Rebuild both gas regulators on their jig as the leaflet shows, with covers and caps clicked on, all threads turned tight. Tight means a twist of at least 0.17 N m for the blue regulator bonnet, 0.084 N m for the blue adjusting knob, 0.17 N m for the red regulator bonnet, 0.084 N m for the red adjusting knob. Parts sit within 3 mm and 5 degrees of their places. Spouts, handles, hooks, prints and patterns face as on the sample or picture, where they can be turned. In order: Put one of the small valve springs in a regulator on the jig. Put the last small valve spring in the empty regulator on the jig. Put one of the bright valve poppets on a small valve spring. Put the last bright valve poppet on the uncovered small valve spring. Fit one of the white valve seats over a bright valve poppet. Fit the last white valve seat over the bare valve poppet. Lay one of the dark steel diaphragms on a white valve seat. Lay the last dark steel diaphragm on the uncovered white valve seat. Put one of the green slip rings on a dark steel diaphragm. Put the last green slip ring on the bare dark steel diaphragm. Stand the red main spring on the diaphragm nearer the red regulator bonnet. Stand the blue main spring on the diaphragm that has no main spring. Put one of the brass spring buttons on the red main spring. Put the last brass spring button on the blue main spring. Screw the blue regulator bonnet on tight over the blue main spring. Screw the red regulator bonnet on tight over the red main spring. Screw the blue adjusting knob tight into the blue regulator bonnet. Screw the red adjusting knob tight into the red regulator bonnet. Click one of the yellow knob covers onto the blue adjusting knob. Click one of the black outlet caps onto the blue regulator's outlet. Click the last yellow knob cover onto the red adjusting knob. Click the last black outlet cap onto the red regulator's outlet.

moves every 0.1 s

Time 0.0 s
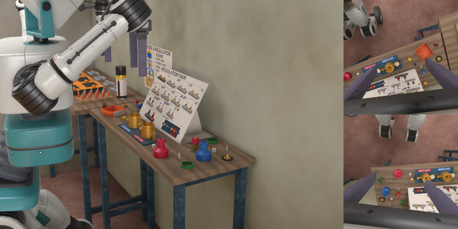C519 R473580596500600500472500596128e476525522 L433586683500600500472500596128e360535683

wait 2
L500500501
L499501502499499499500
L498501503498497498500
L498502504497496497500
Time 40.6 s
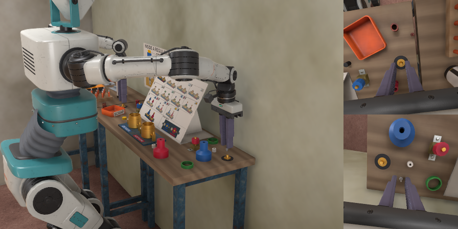C519 R552653610506600503452500587022e510564547 L441651746500600500452500588024e368569749

R500501500
R500500500501500500478
hold
hold
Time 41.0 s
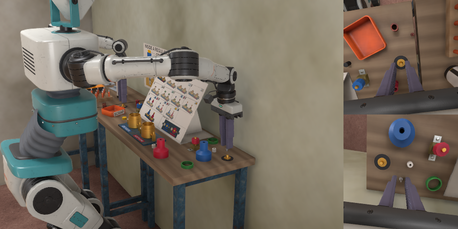C519 R552653610506600504452500587022e510564547 L441651746500600500452500588024e368569749

hold
hold
hold
hold
hold
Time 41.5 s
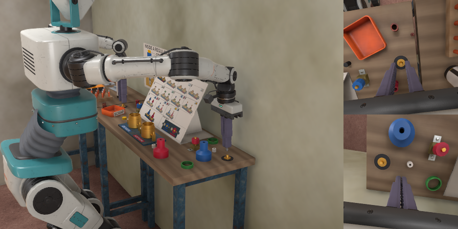C519 R552653610506600504452500587003e510564547 L441651746500600500452500588024e368569749

R497490501
R492480503
R480474507
R468473511
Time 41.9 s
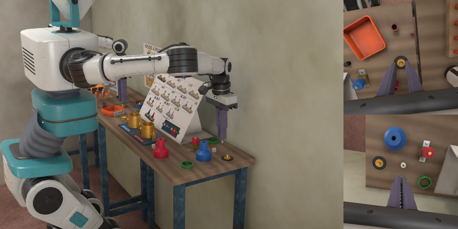C519 R545644613506600504452500587003e509561545 L441651746500600500452500588024e368569749

R460476514e496483497
R457481516
R456486517
R455489519
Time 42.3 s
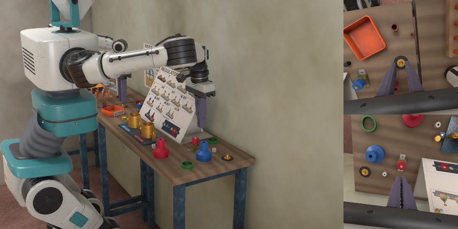C519 R529637619507600504452500587003e507555545 L441651746500600500452500588024e368569749

R454493520
R454495521
R455497521e503491522
R454499521e502489526
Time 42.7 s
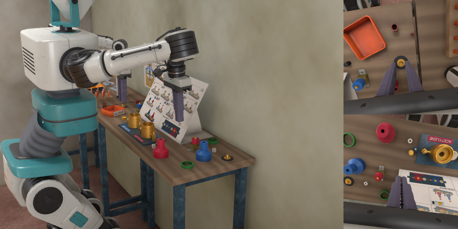C519 R506635629506600503452500588003e508551552 L441651746500600500452500588024e368569749

R454500521
R455500521
R456501521
R458503520
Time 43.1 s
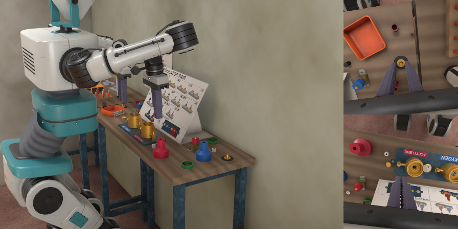C519 R486635638506600503452500587003e509548567 L441651746500600500452500588024e368569749

R466507516
R477512510e498500524
R489516505
R497518501500500500500
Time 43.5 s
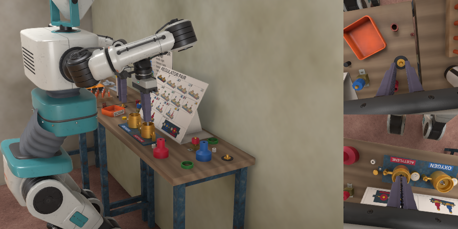C519 R477641642506600503452500587003e508548578 L441651746500600500452500588024e368569749

R500512500
hold
hold
R501500500
hold
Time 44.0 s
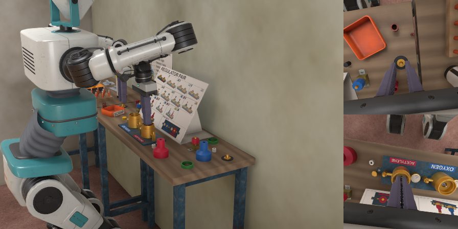C519 R477643642506600503452500587003e509549579 L441651746500600500452500588024e368569749

R501502500
R500503500
hold
R500501500
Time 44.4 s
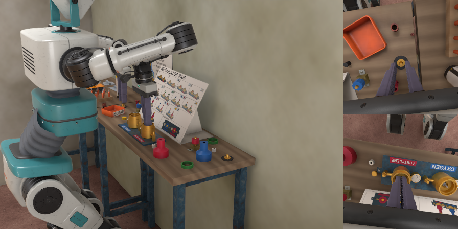C519 R478644642506600503452500588003e509550579 L441651746500600500452500588024e368569749

hold
hold
R500500500500500500510
R500500501500500500509
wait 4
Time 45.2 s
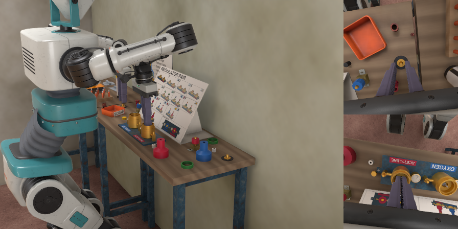C519 R478644642506600503452500588003e509550579 L441651746500600500452500588024e368569749

hold
hold
hold
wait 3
R500499499
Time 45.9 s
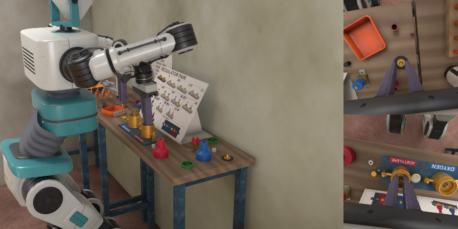C519 R478644642506600503452500587012e509550579 L441651746500600500452500588024e368569749

R501493497500499500500
R502488493500496500517
R505489481499487501500
R508493470499477502500
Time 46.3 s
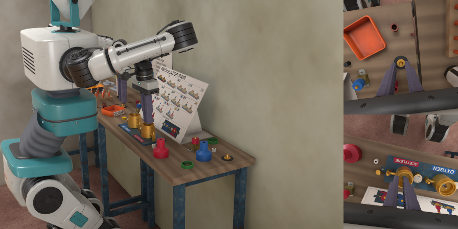C519 R479640638505600503443500582012e509549573 L441651746500600500452500588024e368569749

R510499462498470502500
R511506459497467502500
R509517466497467502500e499513465
R507526475497471501500e500513481
